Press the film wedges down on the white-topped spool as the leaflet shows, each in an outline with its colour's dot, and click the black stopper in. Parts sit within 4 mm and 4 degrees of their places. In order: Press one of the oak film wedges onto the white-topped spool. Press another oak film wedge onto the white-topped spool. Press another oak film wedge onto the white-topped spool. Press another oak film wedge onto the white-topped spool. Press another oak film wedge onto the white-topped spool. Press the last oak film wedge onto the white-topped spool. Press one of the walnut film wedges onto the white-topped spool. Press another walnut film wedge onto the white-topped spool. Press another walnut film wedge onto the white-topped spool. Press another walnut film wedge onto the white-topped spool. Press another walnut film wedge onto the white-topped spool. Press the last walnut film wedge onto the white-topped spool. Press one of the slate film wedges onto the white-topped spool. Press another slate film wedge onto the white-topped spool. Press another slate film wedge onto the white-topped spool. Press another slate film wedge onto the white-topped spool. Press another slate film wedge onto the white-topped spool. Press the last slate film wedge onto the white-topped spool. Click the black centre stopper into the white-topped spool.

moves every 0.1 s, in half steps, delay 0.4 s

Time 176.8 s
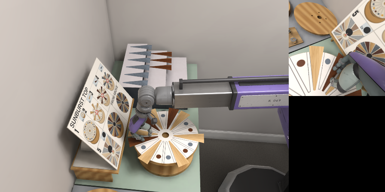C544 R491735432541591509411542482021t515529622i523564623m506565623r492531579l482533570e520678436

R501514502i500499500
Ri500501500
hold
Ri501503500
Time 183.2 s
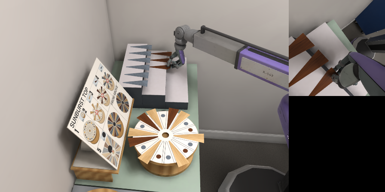C544 R529742566429570491570571499000t515540622i523557622m506553623r492531578l482532570e562685548

Ri500497500
R500496500i500503501
R496486501i500503501
R489474501i500499500
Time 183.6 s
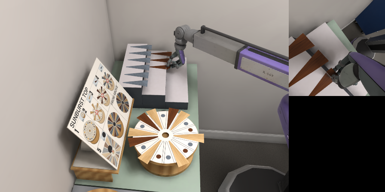C544 R529742566429570491570571499001t515538622i523557622m506552623r492531578l482532570e562685548

R484460500i500496499
R479448501i500496499
R477438502t500505499i500499500m500496499
R477432502t501510496i499497499m499492496r500499497l501499498
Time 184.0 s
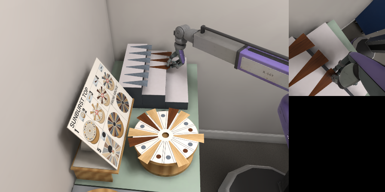C544 R528741566429570491570571499002t515538622i524557622m507553623r492531578l482532570e561685548

R479428501t502515494i499495499m499491496r500499496l502499496
R484428500i498494498m499491495r500499496
R494424499i498493498r500499496l502499496
R502426499r500499496l501499496
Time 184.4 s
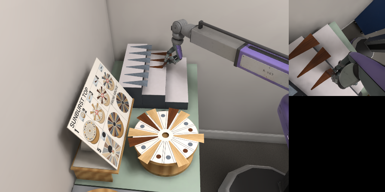C544 R524732566429570491570571499000t515539622i524554621m507553624r492531578l482532570e558677549

R507452498r500499496l501499496
R504478499m498492496r500499496l501499496
Rr500499496l501500497
Rt501514494r500499496l501500498
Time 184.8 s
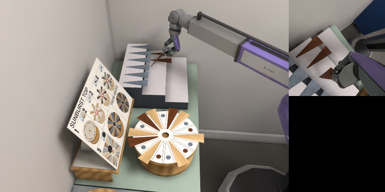C544 R521718566429570491570571499000t516541621i523553621m507551623r492530574l483531566e554664549

Rr500499496l500501498
R501496482500496500500
R496492450500488500500r500500497l500501499
R492486417500464498500
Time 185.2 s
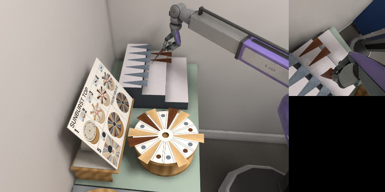C544 R521712566429570491570571499000t515541621i523553621m506551623r492529569l484530560e555659549

R488482394503428495500
R486480387504402493500r499501498l500500499
R484482386504392493500
R482484392506390493500
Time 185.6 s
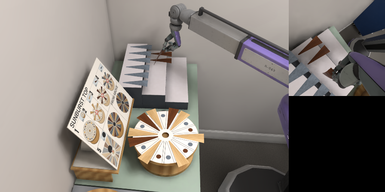C544 R521711562429570488570571501000t515541621i523553621m506551623r492528566l483531558e555659546

R481484396507390496500
R481484398507390498500
R481484398507392498500
R481486398508392500500
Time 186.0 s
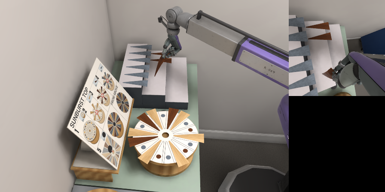C544 R519708539450573454560568543000t515541621i523553621m506551623r492529565l483531557e549655532

R481488396508390502500
R485488397508392502500
R485488397507392504500
R487488396507390506500t501513494r500500498
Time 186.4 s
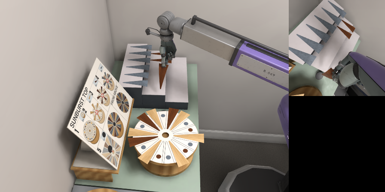C544 R517706518496577437515563576000t515541621i523553621m506551623r492529564l483531556e539653515

R490488394504390507500
R492488393504392509500
R494490393502394509500
R495492391502392509500
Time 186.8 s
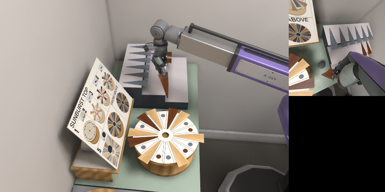C544 R514704498538581455457558569000t515541621i523553621m506551623r492529564l483531556e533651493

R497492390502392509500
R500492386503392511500
R503494385505392512500
R503496381505390514500
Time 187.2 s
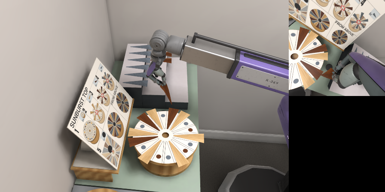C544 R513702478553585495418553521000t515541621i523553621m506551623r492529564l483531556e534649471

R504498379502390515500
R504504379498396514500
R503510383495406511500
R499518399495428505500
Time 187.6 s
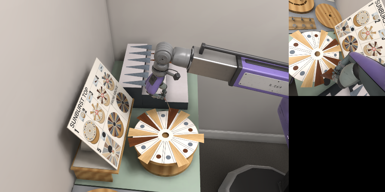C544 R512701457536587534422548459000t515541621i523553621m506551623r492529564l483531556e538648451

R497528423495464497500
R492536442495488488500t500513495
R489540456495500486500
R487538462497502489500
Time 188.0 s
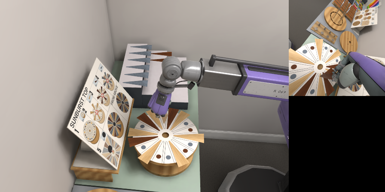C544 R510702433497588547465543417000t515541621i523553621m506551623r492529564l483531556e543650433

R487534462496502491500
R488532460498500491500
R487532462498500493500
R489528468497500495500
